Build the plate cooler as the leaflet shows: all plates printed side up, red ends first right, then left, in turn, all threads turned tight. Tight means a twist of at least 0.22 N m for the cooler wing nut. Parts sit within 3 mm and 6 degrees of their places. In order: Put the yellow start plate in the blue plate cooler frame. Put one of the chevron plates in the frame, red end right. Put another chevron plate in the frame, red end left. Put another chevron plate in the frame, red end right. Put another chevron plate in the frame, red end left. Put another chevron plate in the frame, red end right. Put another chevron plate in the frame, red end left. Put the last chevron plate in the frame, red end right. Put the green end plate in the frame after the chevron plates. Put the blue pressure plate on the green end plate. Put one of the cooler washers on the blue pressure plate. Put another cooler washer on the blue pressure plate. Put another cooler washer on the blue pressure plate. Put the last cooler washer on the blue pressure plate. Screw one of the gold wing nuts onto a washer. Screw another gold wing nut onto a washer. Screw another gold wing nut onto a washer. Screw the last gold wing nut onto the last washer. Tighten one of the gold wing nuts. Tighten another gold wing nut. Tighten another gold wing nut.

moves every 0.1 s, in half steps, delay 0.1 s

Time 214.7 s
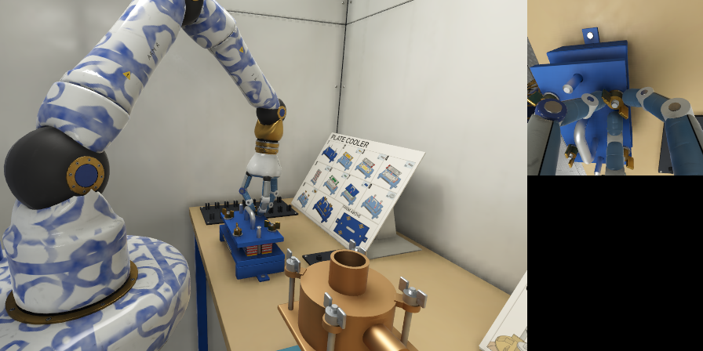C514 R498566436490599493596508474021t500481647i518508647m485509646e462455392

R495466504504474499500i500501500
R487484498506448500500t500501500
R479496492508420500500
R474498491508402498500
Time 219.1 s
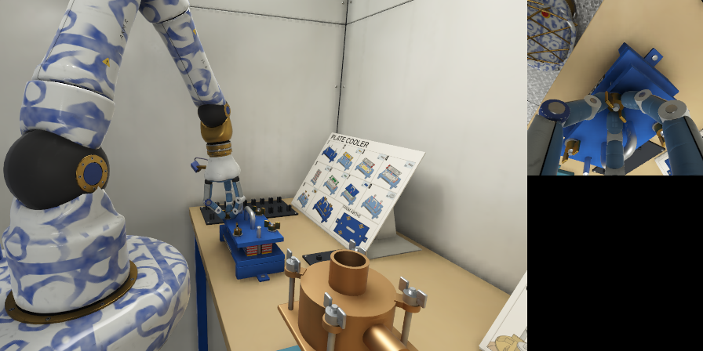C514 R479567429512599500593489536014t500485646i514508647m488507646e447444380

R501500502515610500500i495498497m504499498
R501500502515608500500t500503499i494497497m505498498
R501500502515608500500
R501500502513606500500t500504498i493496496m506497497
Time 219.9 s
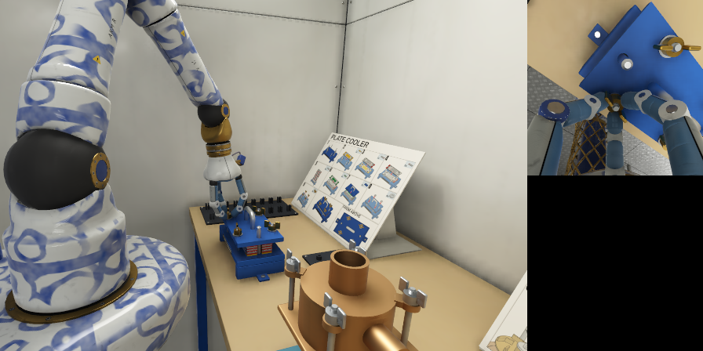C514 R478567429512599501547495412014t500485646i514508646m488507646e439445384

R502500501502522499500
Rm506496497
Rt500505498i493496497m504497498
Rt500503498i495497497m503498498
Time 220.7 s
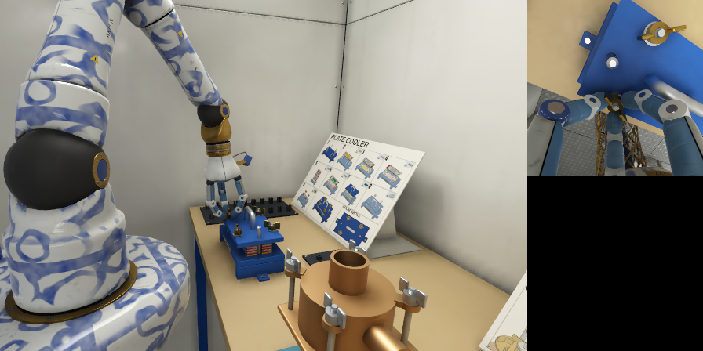C514 R478567429512599500526497403015t500484646i514508646m488507646e437445385

R502500501506548500500t500505498i494496497m506497497
R504498501506546500500
R504500501506546500500t500504498i495497497m504497498
R504500499506546498500i495497498
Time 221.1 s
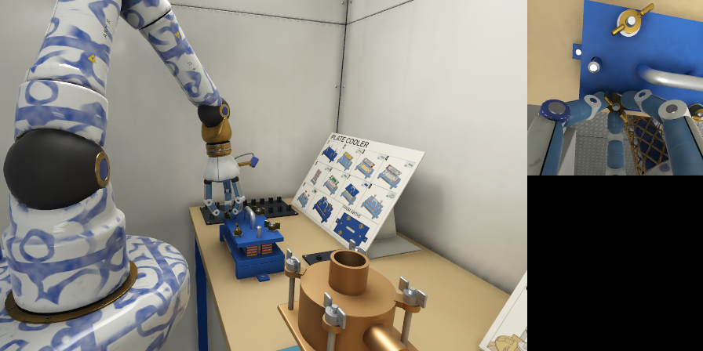C514 R478567430511599501492502400014t500485646i514508646m489507646e435446386

R504498499504544499500t500503499m503498499
R504498499502528499500
Rm503498498
Ri495498498m502498499
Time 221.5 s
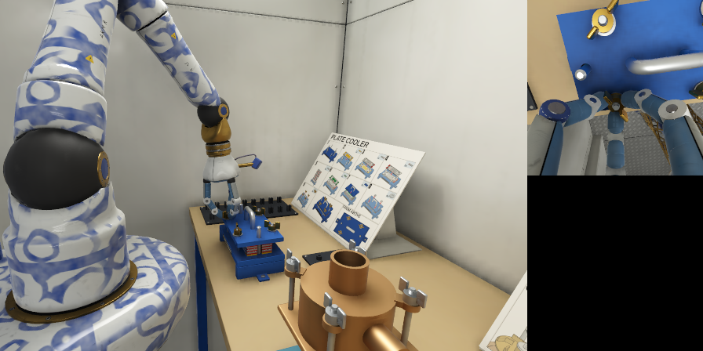C514 R478567430512599500467504406014t500484647i515508647m489507646e432446387

Rt500502499i496499498m501498499
R506500498502500499500i497499499m500499500
R506500498502506499500t500501499i498499499
R506498498502512499500e489504505
hold
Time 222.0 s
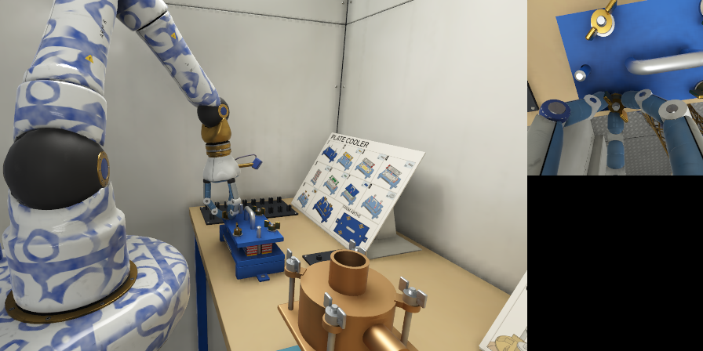C514 R478567430512599501465505407015t500484647i515508647m488507646e432446387

R504500499500504500500t500503499i496498498m502498499
Rt500504498i494497497m504497498
Rt500505498
Rt500504498
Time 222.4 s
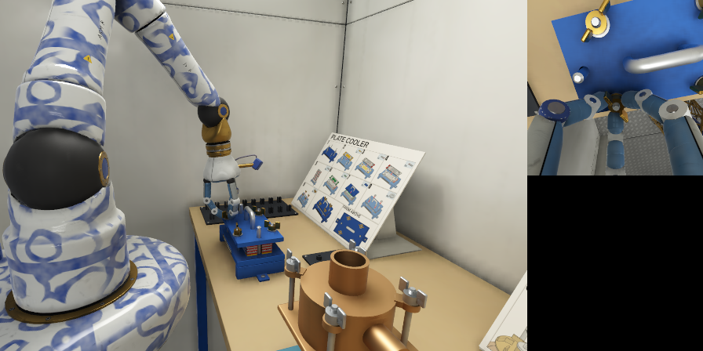C514 R478567430511599501460505408014t500485646i514508646m488507646e431447388

Rt500502499i496498498m502498499
R505498496t500497500i501500500m497501500e492502502
R503492497t500495500i504502500m494503500e488500502
R503484497t500495500m493503500e488496495
R501472498t500496500i503502500e490490482
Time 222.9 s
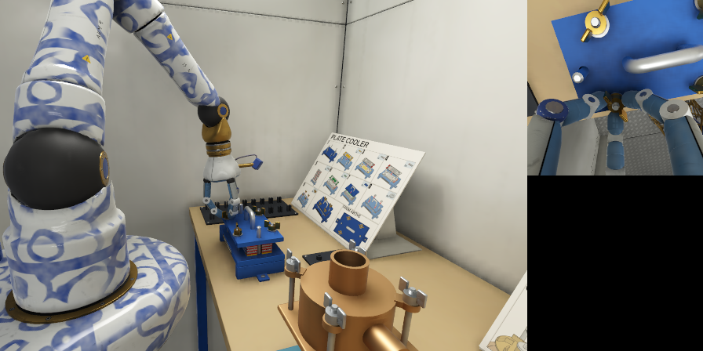C514 R478566430512599501460505408018t500482646i515509646m486508646e429447388

R497464497498494499500m498501501
R498472499496472499500
R498488501494446500500t500501500
R501496502489420499500
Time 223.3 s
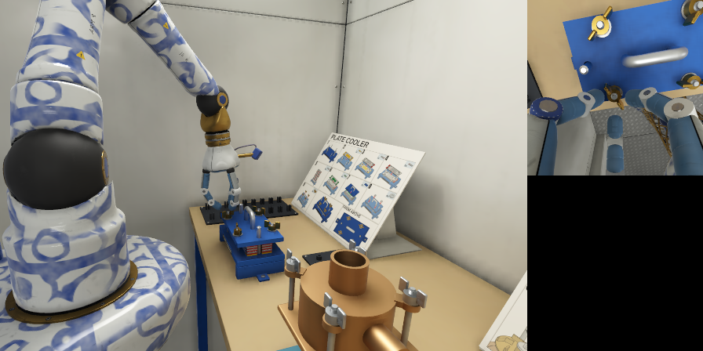C514 R478560429512599501468504405027t500478646i518510646m482511647e429445384

R500498500487400500500
R500500500487392500500
R501500498487392500500
R499500498487392500500
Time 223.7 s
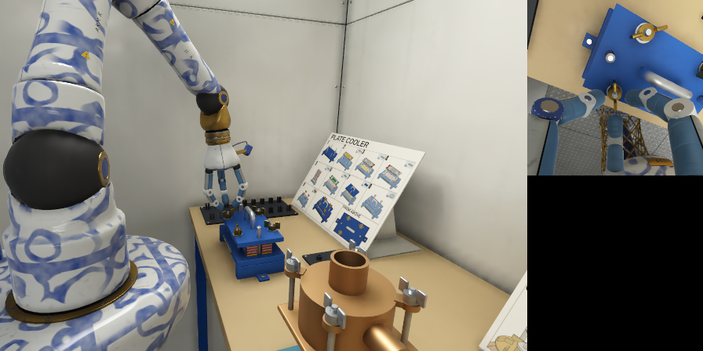C514 R478560430512599501535496406026t500479646i518511646m482510647e433443381

R500498500487392500500
R500500500485392500500
R500500500485392500500
R500500500487392500500
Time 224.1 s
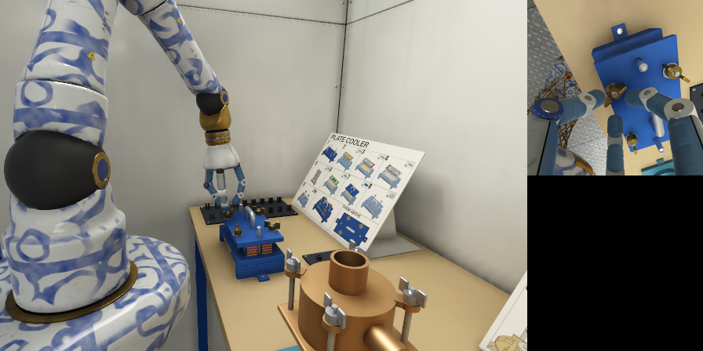C514 R478560429512599500591489460026t500479646i518511646m482510647e438442379

R500498500487392500500
R502498499487392500500
R502500499487392500500
R500500500487392500500
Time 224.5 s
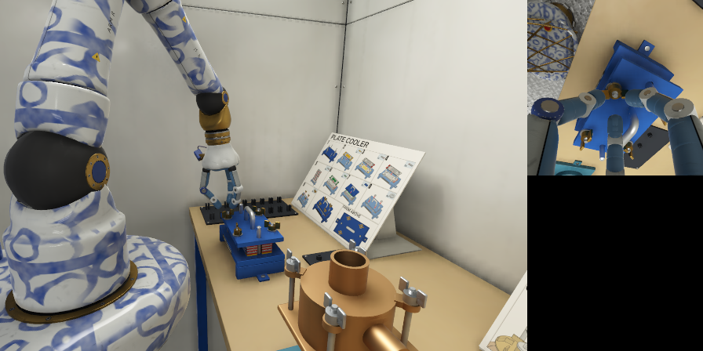C514 R478560429512599500592489538026t500479646i518511646m482510647e441442377

R500500500487394500500
R500502500489410499500
R502508499491430498500
R502520499494460500500
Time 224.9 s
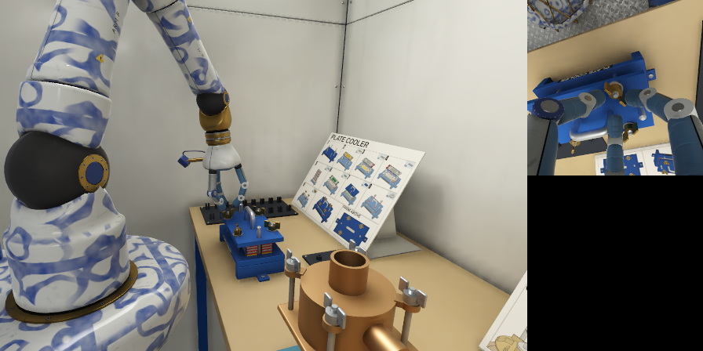C514 R478560429512599501541494591026t500479646i518511646m482510647e445442376

R504530499
R504530501500498500500
R502522501
hold
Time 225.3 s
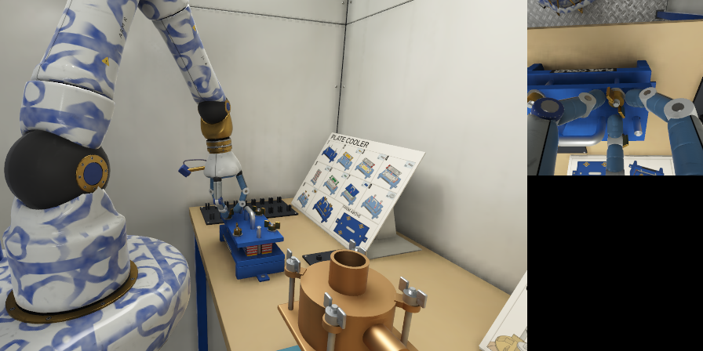C514 R479565429512599500524497597026t500479646i518511646m482510647e447443379

R499502498
hold
hold
R501500502500506500500t500503500i498499500m503498500
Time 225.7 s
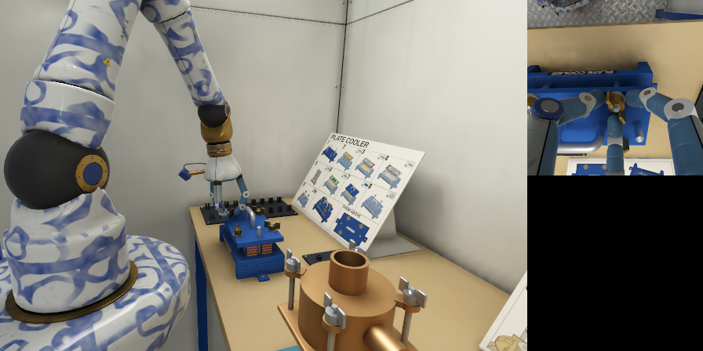C514 R479567429512599501524497597026t500479646i518511646m482510647e447444380

R499500502502514499500t500505500i496498500m505497500
R498500501502524501500
R498500501504534501500t500501500i499499500m502499499
R500500500506544500500t500506497i493496497m508495496
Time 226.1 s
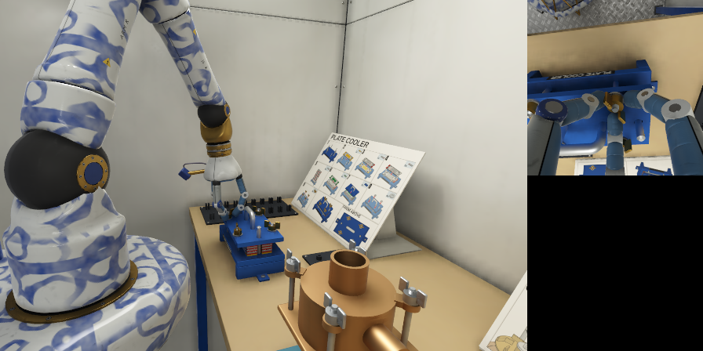C514 R479567429512599500533496594019t500482647i516509647m486508647e447444380

R499500502506550500500t500511495i488493493m513493493
R499500502506552500500t500514494i484491492m515491492
R497498503506554500500t500514494i484491491m515492491
R497498503506554500500m514493492e483502507
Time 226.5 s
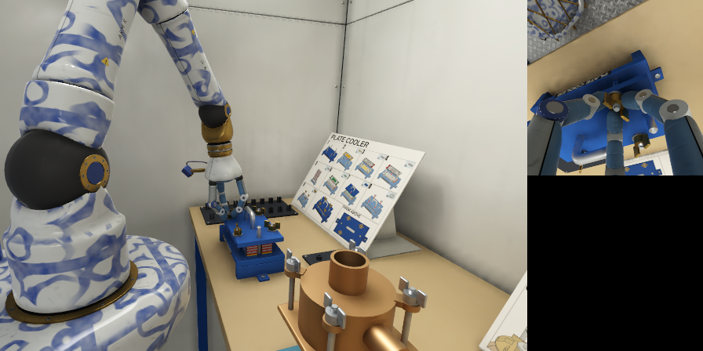C514 R479567429512599500563492577013t500484646i514508646m490506645e445444381

R497498503506550500500t500511495i486492492m512494493
R497498505506532500500t500509495i487493493m510495494
Rt500508496i489494494m508496495
Rt500507497i490495495m507497496
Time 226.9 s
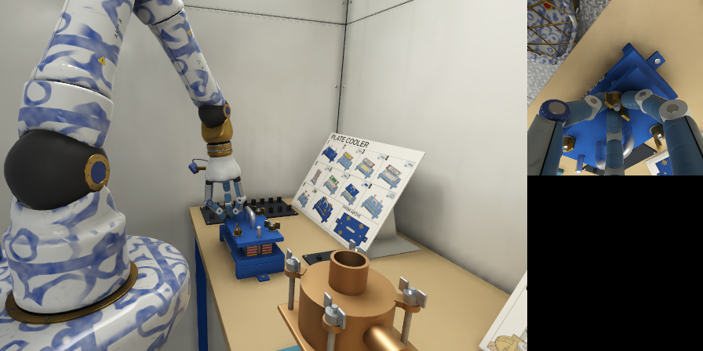C514 R479567429512599500584490553012t500485646i514508646m490505645e442444382

Rt500507497i491495495
R497498505500504500500
R497500505502520499500t500507497
R497500505506538500500
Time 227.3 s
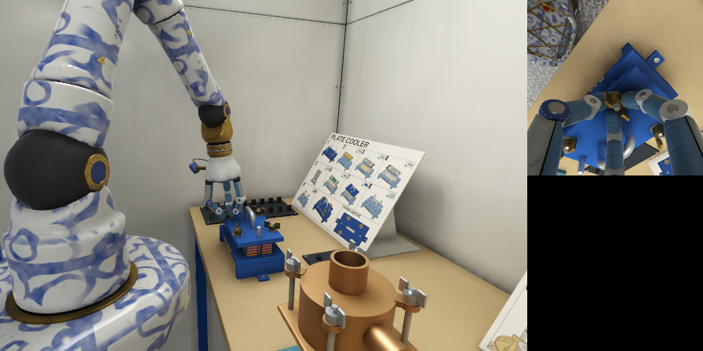C514 R479567429512599500585490551013t500485646i515508646m489505645e442444382

R497498505506548500500
R500498506506550500500
R500500506508550500500i490495495
R500498506508548500500
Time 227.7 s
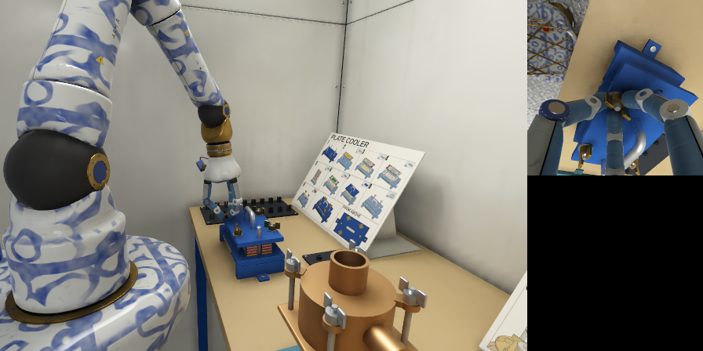C514 R479567429512599500597489522013t500485646i515508646m490506645e441445383

R500498506504530501500
R500498506502512499500
hold
hold
